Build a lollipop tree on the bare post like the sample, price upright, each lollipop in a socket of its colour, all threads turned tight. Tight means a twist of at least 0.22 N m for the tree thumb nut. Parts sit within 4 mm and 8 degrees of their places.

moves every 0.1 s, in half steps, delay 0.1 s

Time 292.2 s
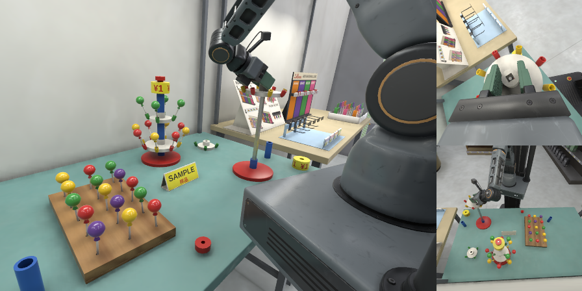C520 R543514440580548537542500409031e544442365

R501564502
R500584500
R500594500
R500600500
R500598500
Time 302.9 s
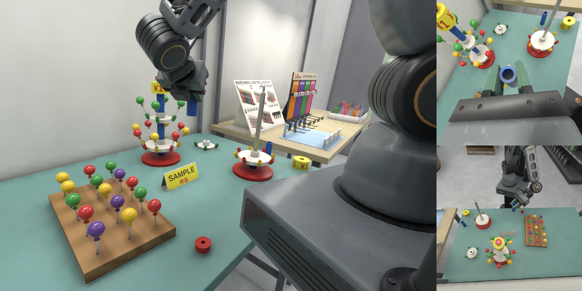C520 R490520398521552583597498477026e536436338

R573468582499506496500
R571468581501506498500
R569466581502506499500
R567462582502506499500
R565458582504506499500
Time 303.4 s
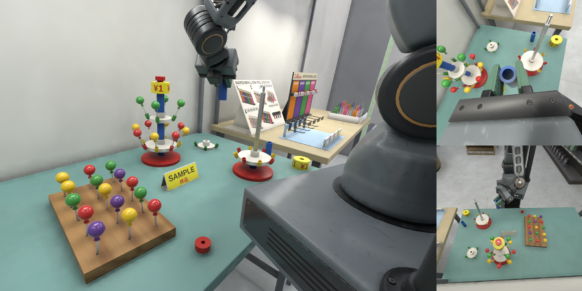C520 R508512419526552581596496472026e548431342

R563456583506506500500
R555456576509506502500
R545460567509506502500
R530468550507506502500
R519476534507504502500
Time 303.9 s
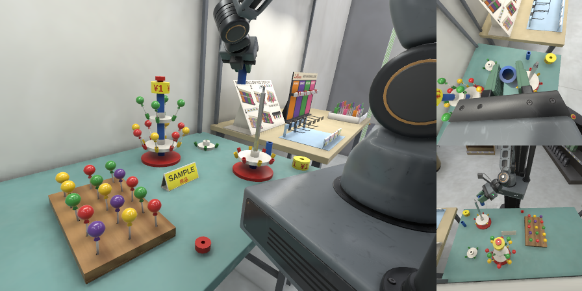C520 R523501438530548582594498467026e555430345

R511484520
hold
hold
hold
hold
R518500499
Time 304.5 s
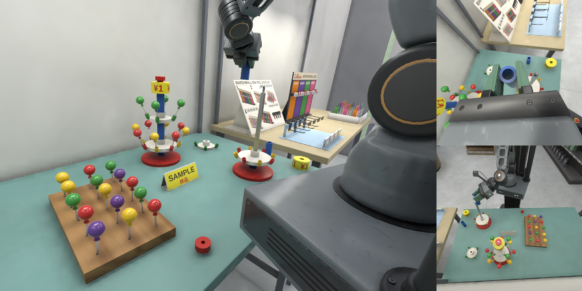C520 R525499442530546583594500466026e556430346

R539500498
R559498497498500501500
R565498497
R560506499
R545516498
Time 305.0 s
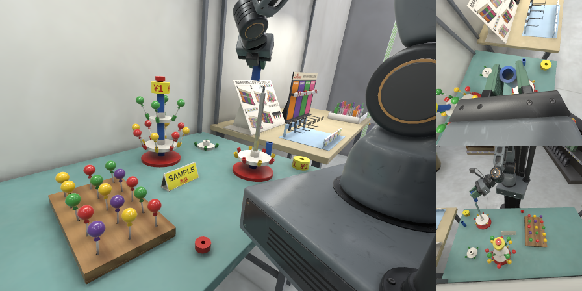C520 R535499441530547583594500466026e561428342

R525526500
R508530500
R500532500
R500530500
R500526500
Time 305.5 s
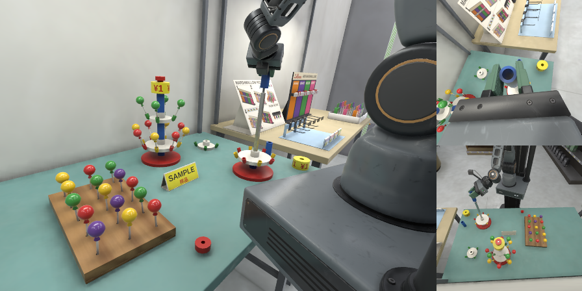C520 R541505441530547583594500466026e561429344

R500524500
R500526500
R500534500
R500554500
R500574500
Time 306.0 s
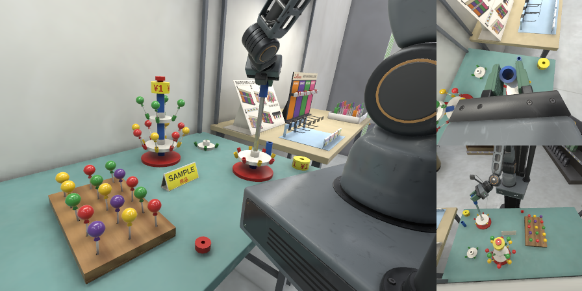C520 R541512441530547583594500466026e559430348

R500590500
R500596500
R500598500
R500600500
R500596500
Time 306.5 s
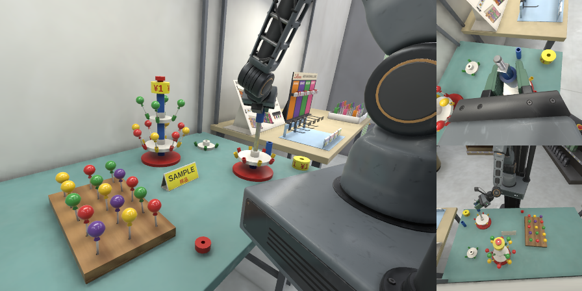C520 R541535441530547583594500466026e549439363

R500588500
R500574500
R500560500
R500538500
R500524500
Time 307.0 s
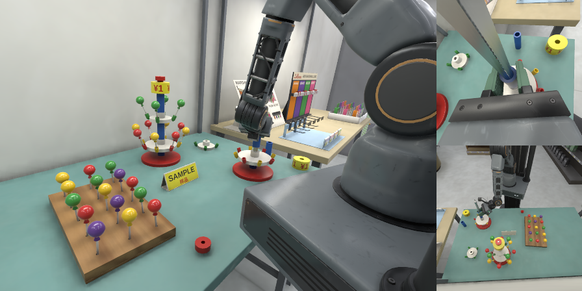C520 R541556441530547583594500466026e541452377

hold
hold
R500502500
hold
R500502500498500501520
hold
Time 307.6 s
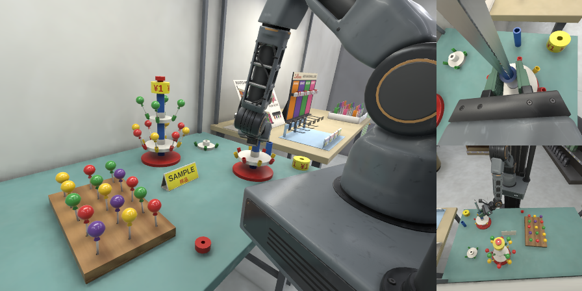C520 R541559441530547583594500466026e540455379

hold
hold
hold
hold
R499496498
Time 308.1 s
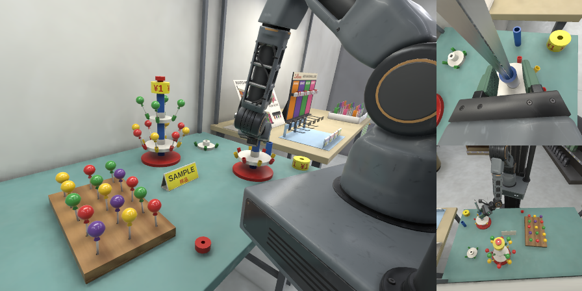C520 R541559441530548583594500466046e540455379

R497484488
R492466477
R482446461
R468442450500496500500
R441480466502488499500
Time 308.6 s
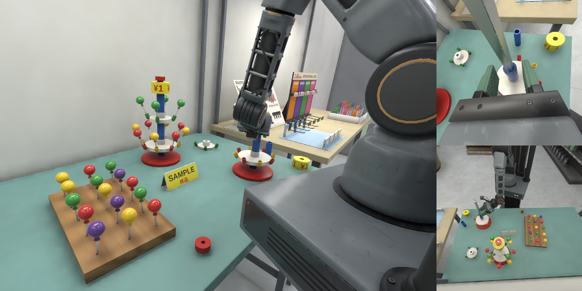C520 R538551435530548583594500466046e540449373

R420526494501480498500
R415552537501476498500
R427548567500476500500
R439538589501478502500
R446528601501480502500
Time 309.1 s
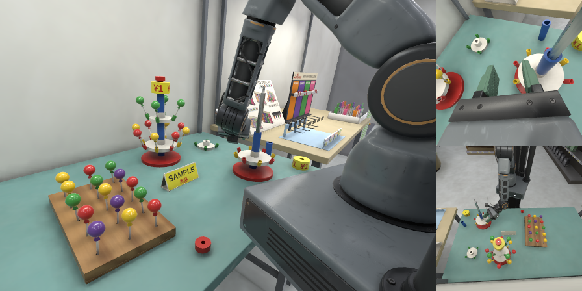C520 R518559444513547587599500485046e532457375

R449522605501480502500
R454518607501480502500
R456516607502480499500
R453516605501480498500
R451522604500480500500
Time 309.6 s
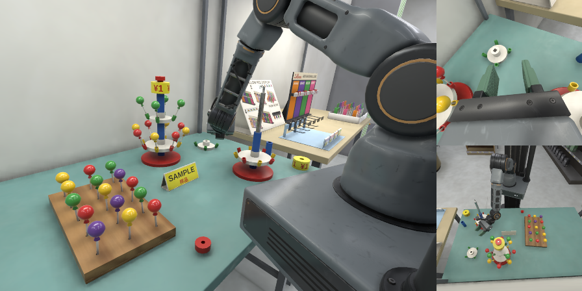C520 R506563468500546589600500500046e533468384

R453528597500480500500
R462534583500484500500
R469536564500488500500
R482532542501492502500
R490524525
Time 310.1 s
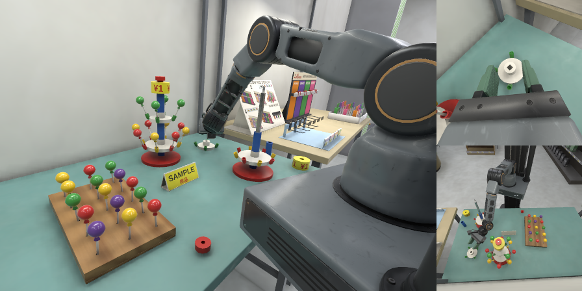C520 R496572488488547588599500514046e533487393

R499512513500498500500
hold
hold
R500500500
R501502502
R498516509
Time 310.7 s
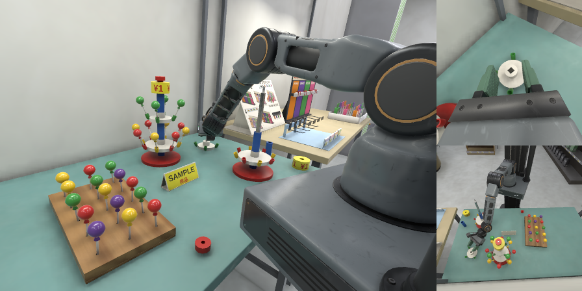C520 R495574491487547587599500515046e533492394

R497530519
R495542526
R495540528
R495534522
R497520513
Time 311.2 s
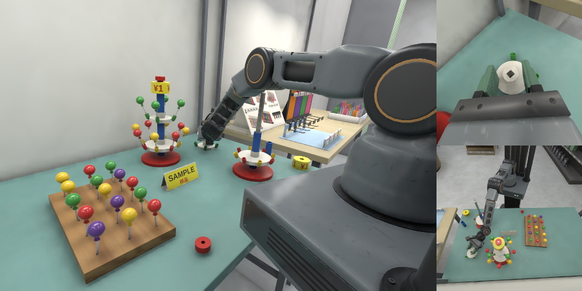C520 R494582496487547587599500515046e533504396

R497510505
hold
hold
hold
R500498500500500500460
R500500500500500500460
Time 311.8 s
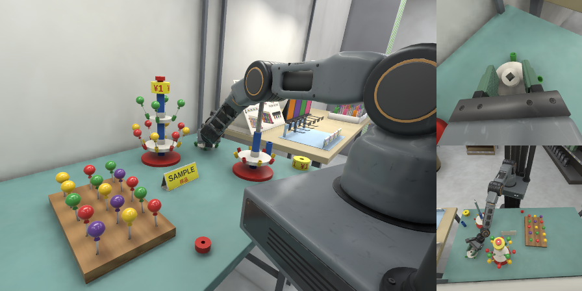C520 R494584497487547587599500515046e534509396

R500500500500500500460
hold
R500500500500500500462
hold
hold
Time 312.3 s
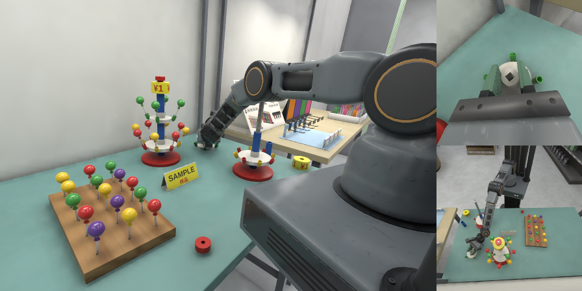C520 R494585497487547587599500515031e534509396

hold
R500488500
R500470500498498501500
R498446501495492497500
R495426497490482494500
R492416494485474491500
R496418491483470490500
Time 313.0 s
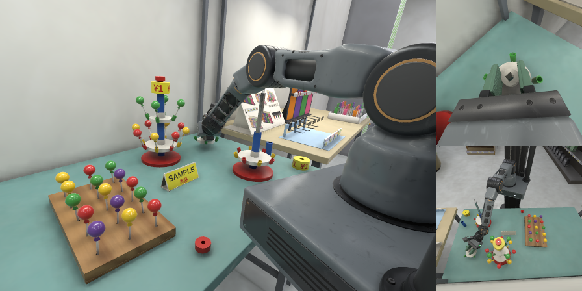C520 R493572497481551584597498524031e535493396

R501424489483466490500
R507428488483466490500
R511436487485468491500
R513442486488468495500
R517446485491466498500
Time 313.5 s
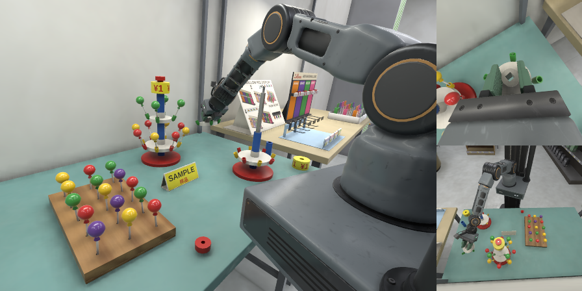C520 R493555494465564569588495548031e541479395

R521442486492464500500
R526442483492462502500
R528444480495462503500
R532446479498462507500
R535448476498462509500
